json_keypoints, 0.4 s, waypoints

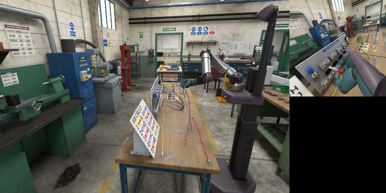R 550 126 353, 79 15 -60, 26 -96 11, 2, tips 18 35 106, 19 57 107, 7 46 62, -10 43 55, -22 42 51. Base. Camera 627 1512 709, 17 -94 -31, -99 -17 -2
{"arm": {"points": [455.7, 108.0, 424.6, 547.4, 136.2, 351.8, 553.1, 115.3, 354.1], "thumb": [18.3, 34.6, 105.8], "index": [19.1, 57.1, 107.4], "middle": [6.6, 45.7, 62.4], "ring": [-10.1, 43.3, 55.4], "little": [-22.3, 41.5, 50.8]}, "base": [0.0, 0.0, 0.000]}

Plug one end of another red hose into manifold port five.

{"arm": {"points": [485.3, 41.9, 357.1, 562.9, 53.0, 265.8, 565.6, 33.1, 267.8], "thumb": [19.3, 45.5, 100.3], "index": [20.4, 46.6, 101.1], "middle": [6.6, 45.6, 62.4], "ring": [-10.5, 43.7, 55.6], "little": [-21.5, 42.0, 50.6]}, "base": [0.0, -0.2, 0.000]}
